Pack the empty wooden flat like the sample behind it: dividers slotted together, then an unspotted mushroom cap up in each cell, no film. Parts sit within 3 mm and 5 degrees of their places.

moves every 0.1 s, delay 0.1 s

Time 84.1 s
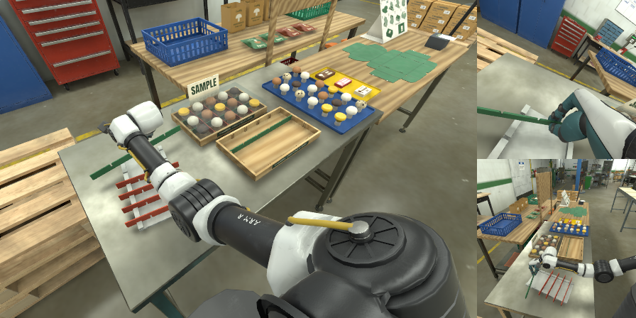C547 R418639397484599495451496587000t514537625i523549625m506555625r490541561l479540555e484600313 E457546

hold
hold
Ri500502500
hold
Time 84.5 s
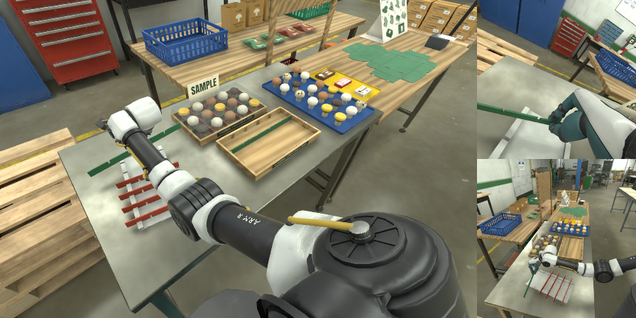C547 R418637397484599495451497587000t515537625i523550626m507555625r490541562l478540556e484599314 E457546

Rt502504499r500500501l501499501
hold
hold
R501486498
R505475499
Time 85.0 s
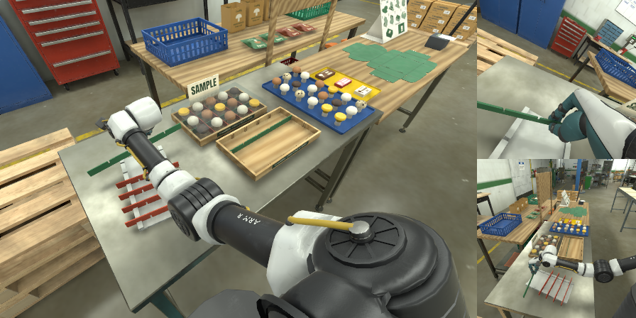C547 R418637397484599495451497587000t515537625i523550626m507555625r491541563l479539557e484599314 E457546

R522474502
R542483505499500500500
R554493507
R558497508499501501500
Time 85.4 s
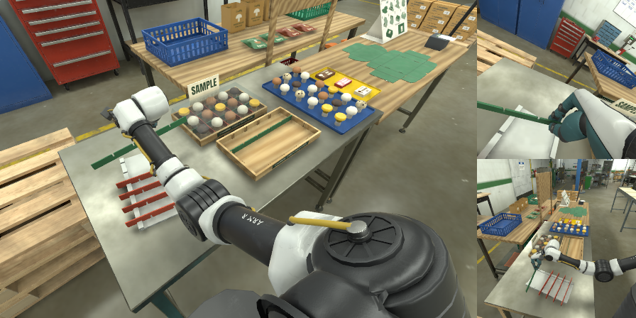C547 R427629398484599494452497587000t515537625i523550626m507555625r491541563l479539557e489602315 E457546

R558501508
R556502508499501500500
R557503507
R556503507499500500500
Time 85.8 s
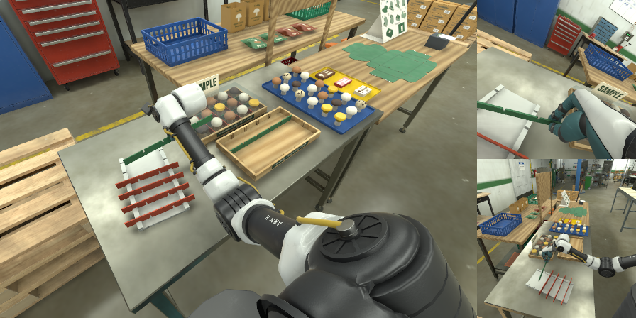C547 R450629402483598494453497588000t515537625i523550626m507555625r491541563l479539557e507610319 E457546

R556503507499500500500
R557503508
R557503508499501500500
R557502508
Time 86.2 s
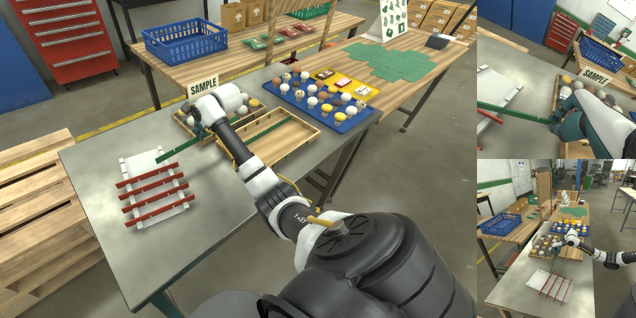C547 R473632406483598493453498588000t515537625i523550626m507555625r491541563l479539557e530612322 E457546

R556502507499501500500
R557503507
R557503507499500501500
R557503508499500501500
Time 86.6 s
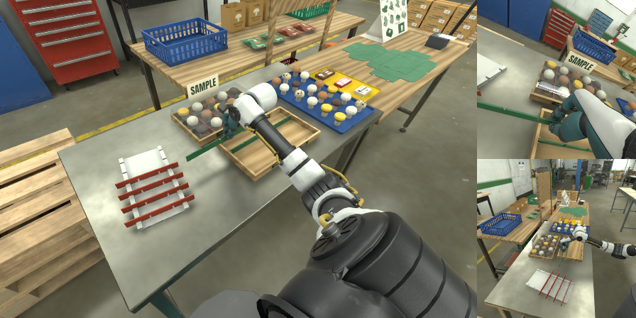C547 R496634410483598492454500589000t515537625i523550626m507555625r491541563l479539557e556606324 E457546

R558502508499501500500
R557503507499501500500
R556504507
R551505507
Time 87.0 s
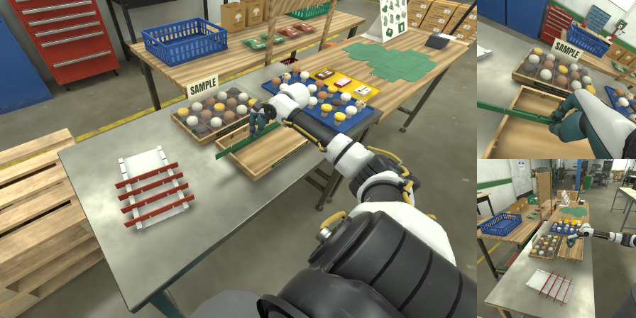C547 R520636413482598490455501589000t515537625i523550626m507555625r491541563l479539557e577589324 E457546

R539506505
R527507503
R513504500
R504500499
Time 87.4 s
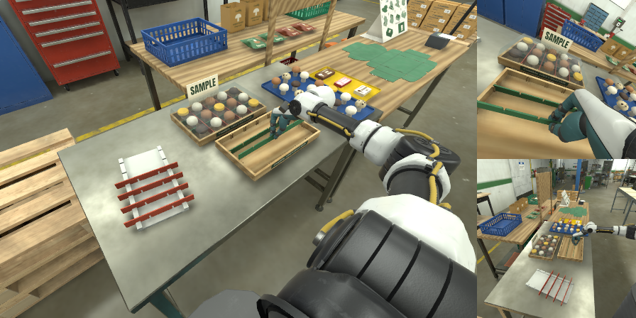C547 R537639416482598490455501589000t515537625i523550626m507555625r491541563l479539557e584578324 E457546

hold
hold
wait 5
R498498498
hold
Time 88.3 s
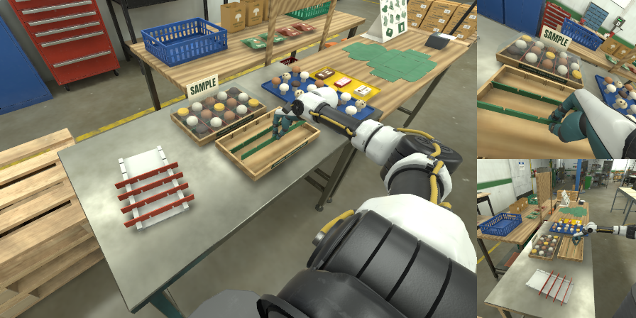C547 R538639416482598490455501589000t515537625i523550626m507555625r491541563l479539557e584578324 E457546

R499498498
hold
hold
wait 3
R500499500499499501500
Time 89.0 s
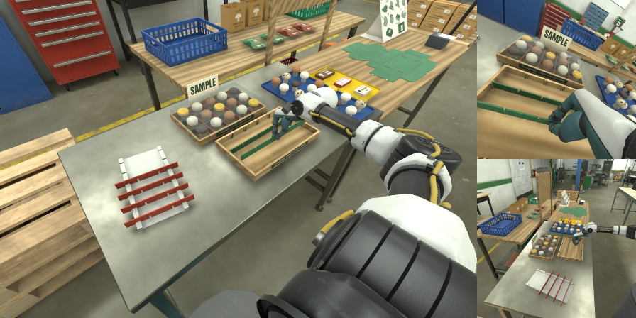C547 R538639416482598490455501589000t515537625i523550626m507555625r491541563l479539557e584578324 E457546

R499501501498497502500
hold
R499502499
R500503498500500500500
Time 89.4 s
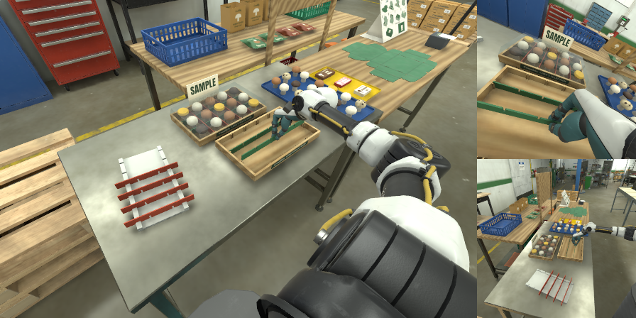C547 R538640417480597488452502588000t515537625i523550626m507555625r491541563l479539557e582581325 E457546

R499506498
R499506498
R499505499
R500503499
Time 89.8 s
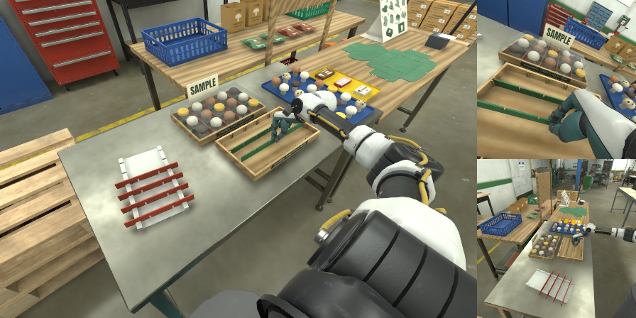C547 R538643417480597487452502588000t515537625i523550626m507554625r491541563l479539557e581583325 E457546

hold
hold
hold
hold
R500492498
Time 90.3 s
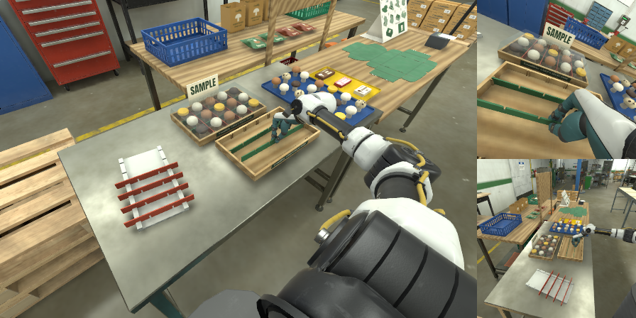C547 R538644417480597487452502588000t515537625i523550626m506554625r491541563l479539557e580585325 E457546

R500487498
R499485498
R499488498
R499492498
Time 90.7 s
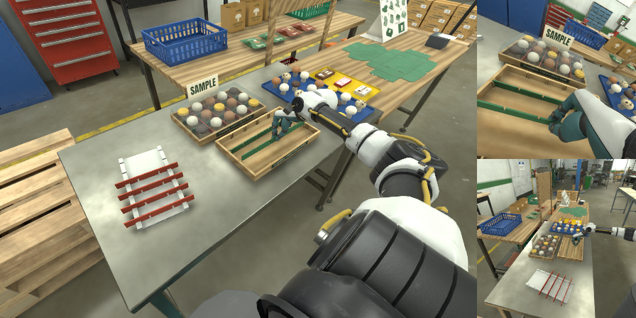C547 R538641417480597488452502588000t515537625i523550626m506554625r491541563l479539557e582581325 E457546

hold
hold
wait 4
R500499499502499500500
R500501499503499501500
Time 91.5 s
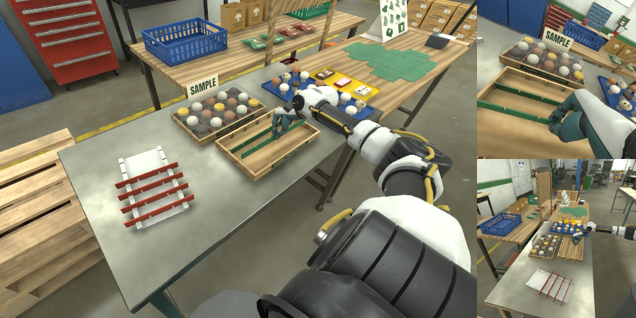C547 R538639417480597487452502588000t515537625i523550626m506554625r491541563l479539557e582580325 E457546

R500504499
R499506499
R499508498
R500507498
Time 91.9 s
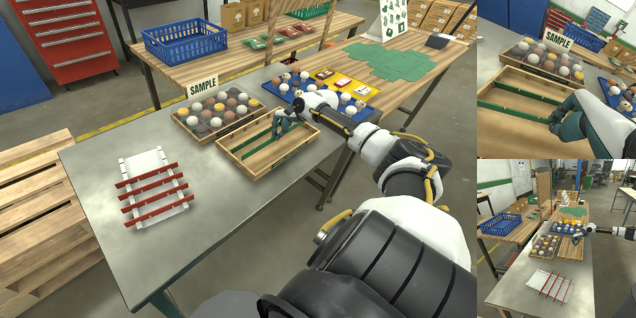C547 R538641417479597490451499587000t515537625i523550626m506554625r491541563l479539557e582581325 E457546

hold
R499499499
R499498499
hold
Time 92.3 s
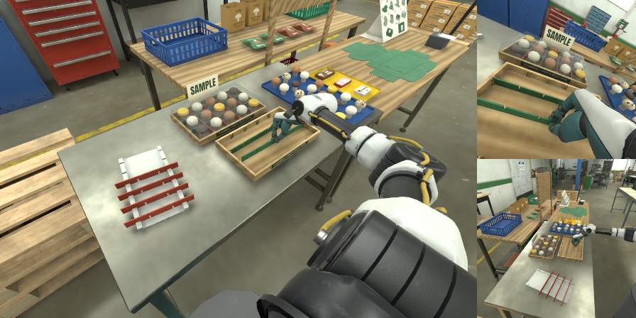C547 R538644417479597490451499587000t515537625i523550626m506554625r491541563l479539557e581583324 E457546

hold
R499493498
R499489498
R500486499
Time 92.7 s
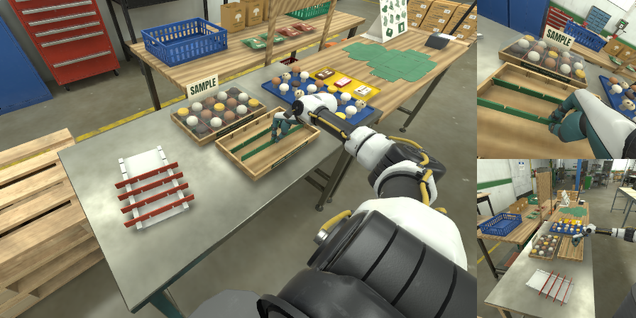C547 R538643417479597490451499587000t515537625i523550626m506554625r491541563l479539557e582583324 E457546

R500488499
R500492498
R499496498
hold
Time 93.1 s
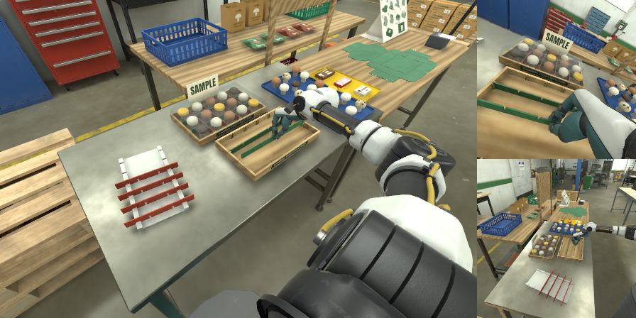C547 R538639417479597490451499587000t515537625i523550626m506554625r491541563l479539557e583579325 E457546

hold
hold
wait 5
R500499498501499499500
R500501497502498498500
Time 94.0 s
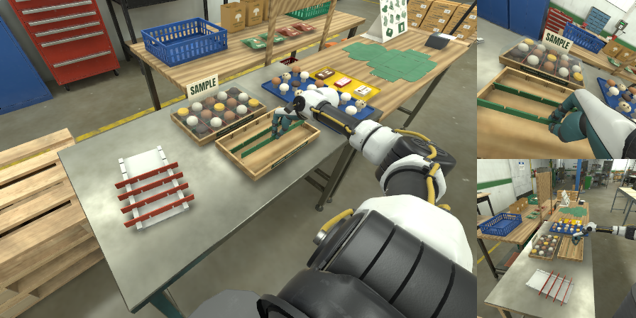C547 R538639417479597490451499587000t515537625i523550626m506554625r491541563l479539557e583579325 E457546

R500504497
R499506498501500499500
R499507499
R500506499
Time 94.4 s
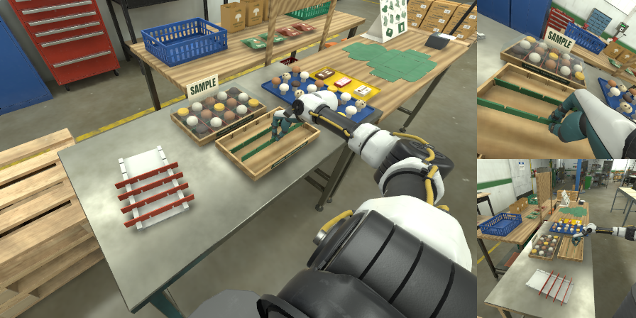C547 R538642417481598491450498587000t515537625i523550626m506554625r491541563l479539557e583581324 E457546

R500504498
hold
hold
hold
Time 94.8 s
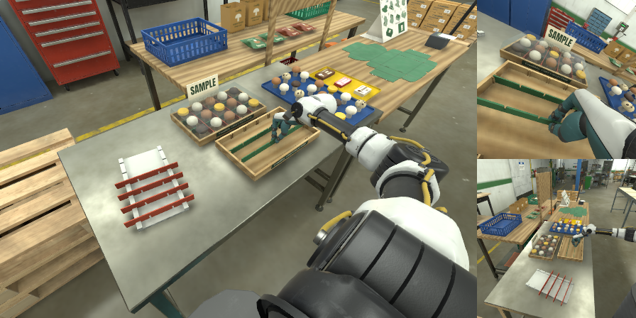C547 R538644417481598491450498587000t515537625i523550626m506554625r491541563l479539557e582583324 E457546

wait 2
R500504499
R500510499
R499509498
hold
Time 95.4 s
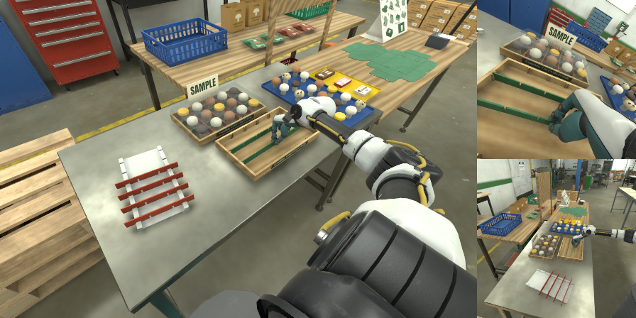C547 R538647417481598491450498587000t515537625i523550626m506554625r491541563l479539557e581585324 E457546

hold
hold
hold
R499500499t500502500i500501501
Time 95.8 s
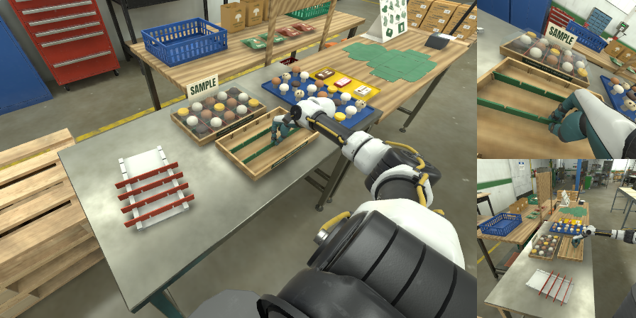C547 R538647417481598491450498587000t515537625i523550626m506554625r491541563l479539557e580586324 E457546

Rt500499500i500501500m500499500
Rt500498500i500502501m500502500
R500496499t500496500i500504501m500505500
R500485499t500490499i500514500m500512500r500500501l500500501
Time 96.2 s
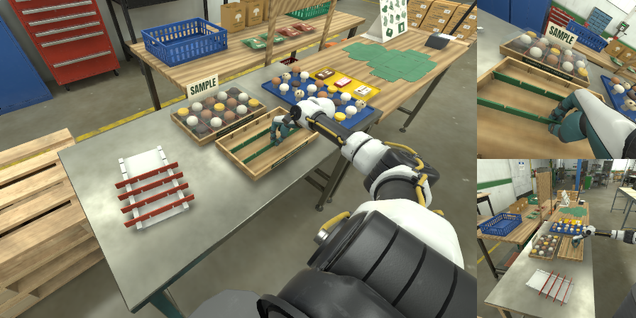C547 R538648417481598491450498587003t515535625i523552626m506555625r491541563l479539557e580586324 E457546

R497475497i500515500r500500502
R483471492t500494499i500512499l500500502
R467474486t500499500i500505499
R454483482r499499501
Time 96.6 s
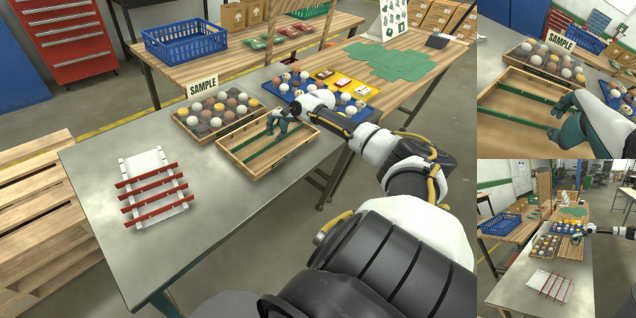C547 R533639415482598491450498587025t515527624i523566626m507566625r491541565l479539559e583580324 E457546

R449492479
R447498479i501500500
R447499479501500500500
R446499479
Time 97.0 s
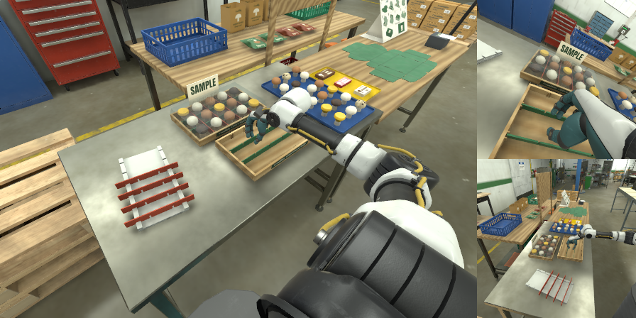C547 R513636407482598492450498587024t515527624i524566625m507566625r490540566l479539559e580588323 E457546

R446498479501500499500
R446498479
R446499479
R446499479500501500500
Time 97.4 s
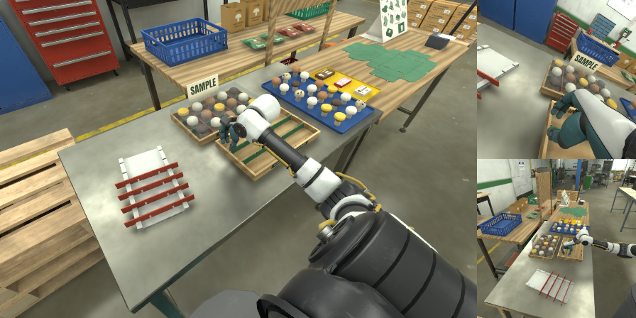C547 R491636399482598493450497587024t515527624i524566625m507566625r490540566l479539559e562607319 E457546

R447499479
R447499479501500499500
R448499480
R447499479
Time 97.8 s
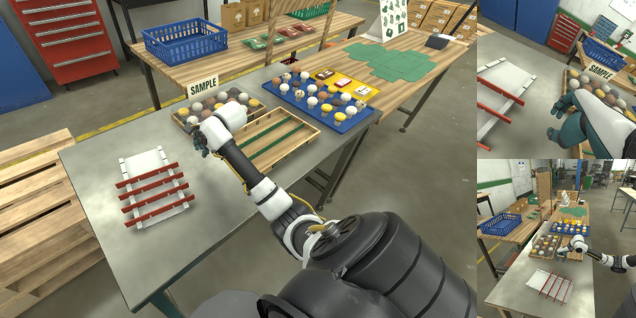C547 R470636391483598493451497587024t515527624i524566625m507566625r490540566l479539559e536620313 E457546

R447498479
R447498479
R448499479501501500500
R449501479
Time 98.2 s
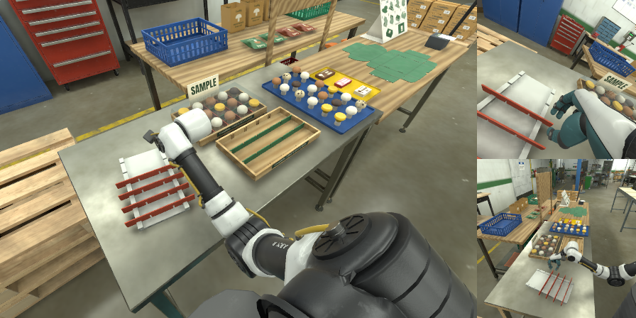C547 R448636383483598493451497587024t515527624i524566625m507566625r490540566l479539559e511622305 E457546

R453503480
R464506485
R478509490
R490507495
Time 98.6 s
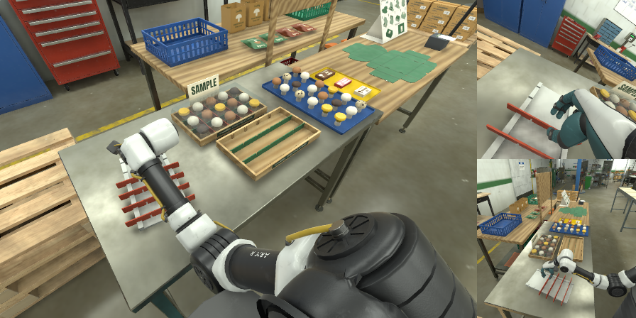C547 R431639376483598494452497588024t515527624i524566625m507566625r490540566l479539559e495619296 E457546

hold
hold
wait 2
R500499499
R500500499t500505500i500495500m500496500
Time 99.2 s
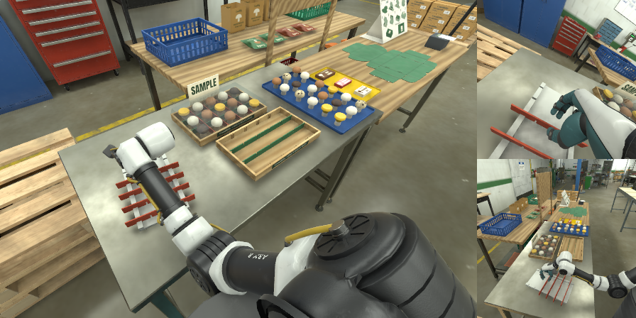C547 R430640375483598494452497588024t515527624i524566625m507566625r490540566l479539559e493619295 E457546

R501507499
R501514498501500499500t500505500i500495500m500496500
R501515498t500505500i500495500m500496500
R500509498t500504500i500495500m500496500
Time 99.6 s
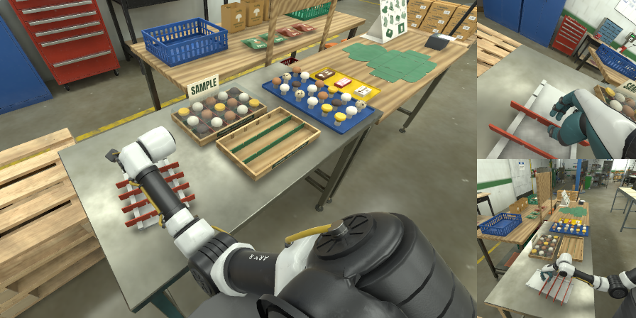C547 R430644375484599495452497587014t515532624i524561625m507562625r490540566l479539559e494619294 E457546

R499503499t500504500i500495500m500496500
Rt500504500i500495500m500495500
Rt500504500i500495500m500495500
Rt500505500i500494500m500495500
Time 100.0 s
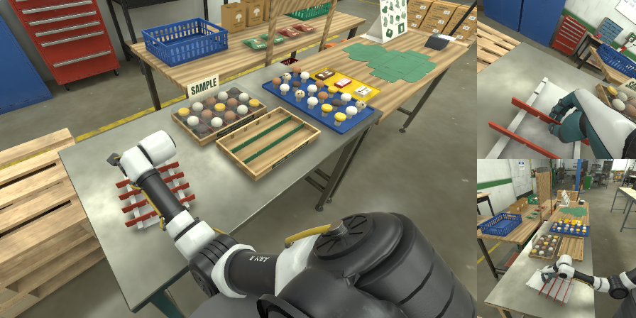C547 R430647375484599495452497588004t515537625i524555626m507557625r490540566l479539559e494620294 E457546

Rt500503500m500495500
Rt500503499i499498499m500499500
Rt500507497i498497498m499499499r500501498l500500499
Rr500500497l500500497
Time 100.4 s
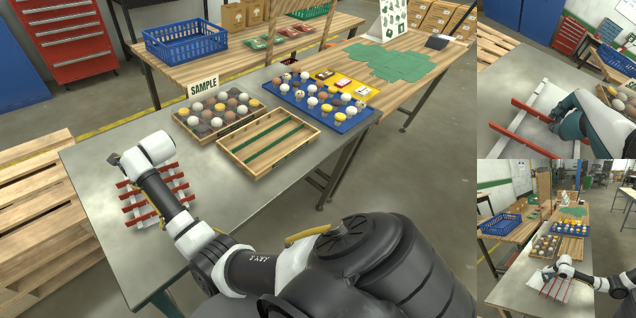C547 R430646375484599495452497588000t515538625i524553626m507553626r490540566l479539559e494620294 E457546

Rt501508498i499496499m500497499
R500494498t501506499r500500497
R500489498500500501500m500498499r500501498l501501498
R500483499t500505499m500498499
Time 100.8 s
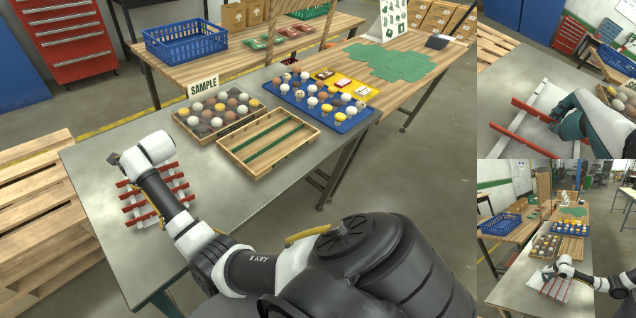C547 R430645375484599495452497588000t515539625i524553626m507553625r490540562l478539556e494620293 E457546

R500479499i499497499
R500479499l500500501
R500484498r500500501
R500490498i500498499
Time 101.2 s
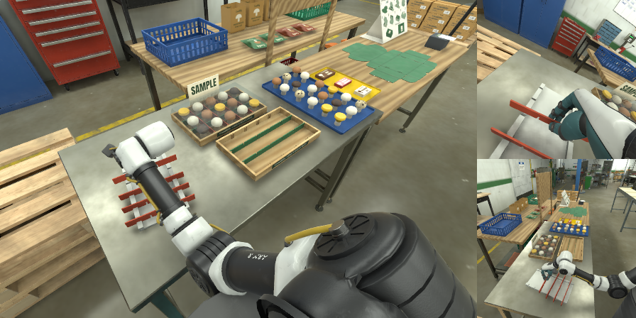C547 R430638375483598495452496588000t515538625i524552626m507554625r490541561l479540556e493619295 E457546

Rt501505498
Rr500500501
hold
hold
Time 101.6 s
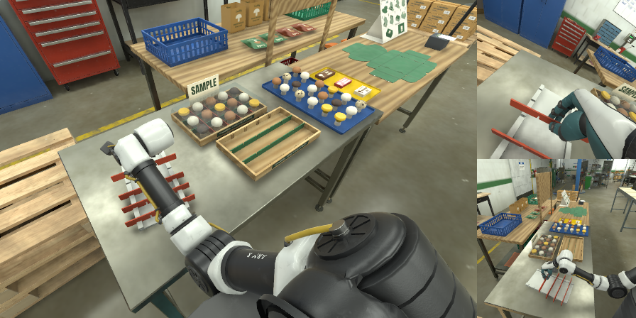C547 R430637375483598495452496588000t515538625i524553626m507554625r490541562l478540556e492618295 E457546

R511497503500501500500t501504499
R524496508500502500500
R538497514500506500500
R547498517500511500500m499498499l501499501
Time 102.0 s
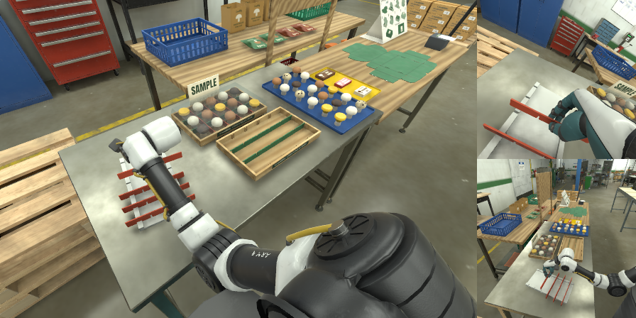C547 R436636378483598495454496589000t515538625i524553626m507554625r490541563l478540556e496619297 E457546

R552498518499515500500
R553498518500518500500
R552498519500519500500
R552498519500519499500
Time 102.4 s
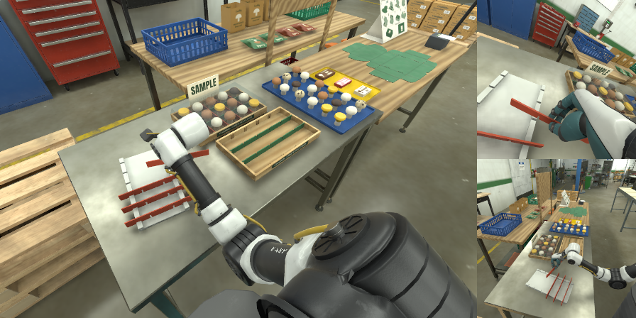C547 R457636386482598498474497597000t515538625i524553626m506553625r490541563l479539557e510623301 E457546

R553498520500519499500
R552499520500519499500
R551499521500519499500
R550498522500519499500
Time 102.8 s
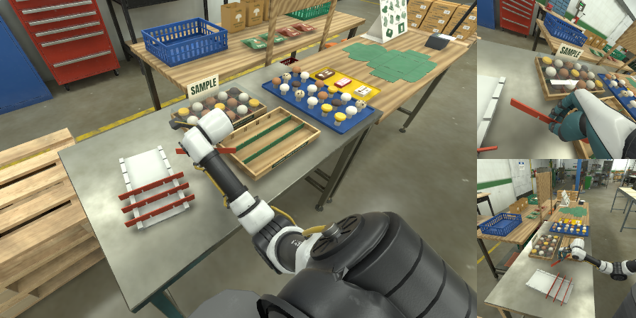C547 R479636395483598503502497600000t515538625i524553626m506553625r490541563l479539557e526623307 E457546

R550498523500519500500
R550498524500519500500
R550498525500519499500
R550499526500519499500
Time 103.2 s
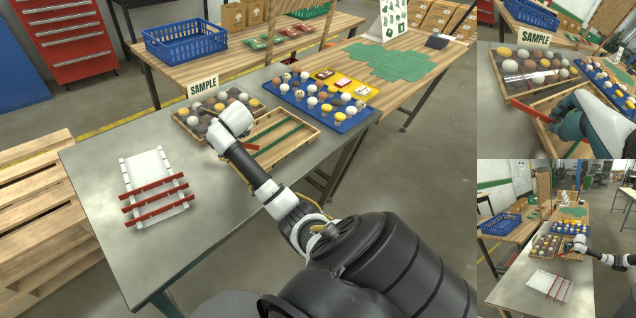C547 R499636406484598507529498596000t515538625i524553626m506553625r490541563l479539557e540619314 E457546

R548499526500519499500
R548498528500519499500
R547497529500519499500
R547497529501519500500
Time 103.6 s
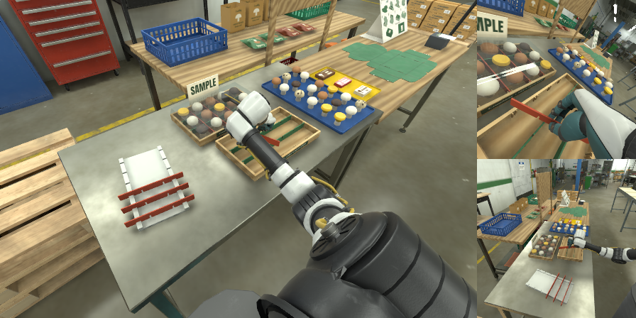C547 R519637417487599510553498585000t515538625i524553626m506553625r490541563l479539557e548612320 E457546

R548498529501519499500
R547499529500519499500
R544500528500516499500
R542501526500512499500
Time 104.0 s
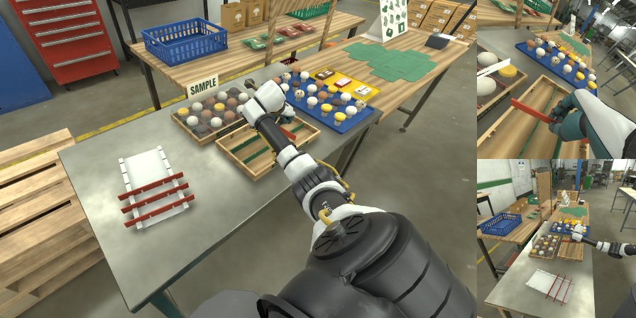C547 R539637430491599513574498567000t515538625i524553626m506553625r490541563l479539557e547605328 E457546

R533503519501507499500
R522504512501503500500
R511503505
R503499501
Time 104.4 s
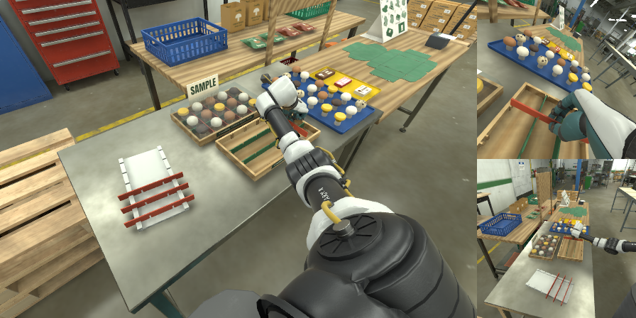C547 R552639438492599514580498560000t515538625i524553626m506553625r490541563l479539557e543597334 E457546

hold
hold
hold
hold
hold
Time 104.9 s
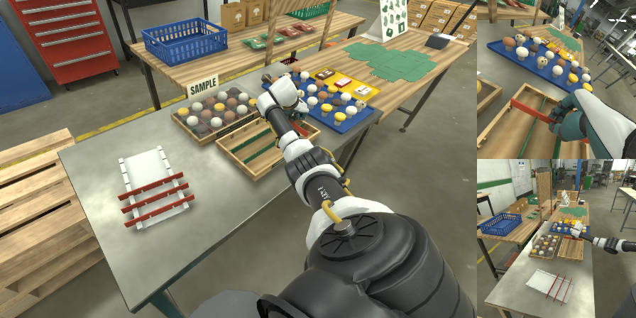C547 R552639439492599514580498561000t515538625i524553626m506553625r490541563l479539557e543597335 E457546

R500498498501499498500
R500499499501498497500
R500502499
R500504498
R500506498
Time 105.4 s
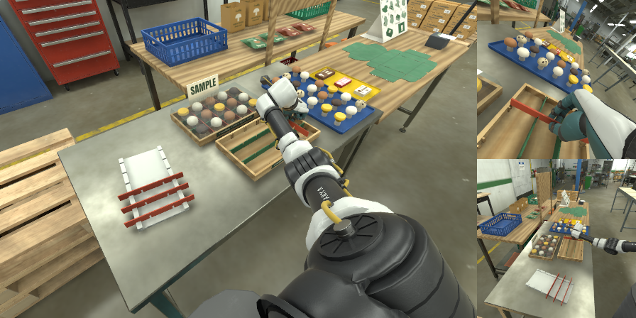C547 R552640439495599515578495562000t515538625i524553626m506553625r490541563l479539557e542597335 E457546

R500506498
R500503498
hold
hold
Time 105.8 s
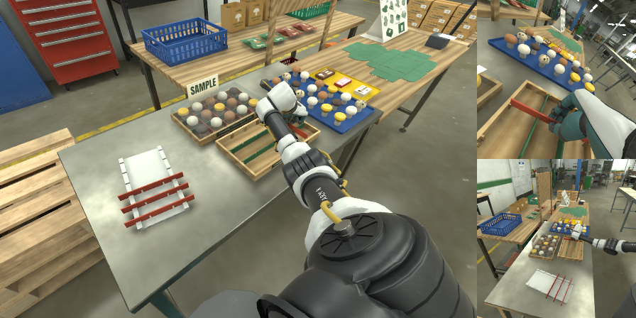C547 R552643439494599515578495562000t515538625i524553626m506553625r490541563l479539557e541598334 E457546

Rt500505499m500499500
hold
hold
hold
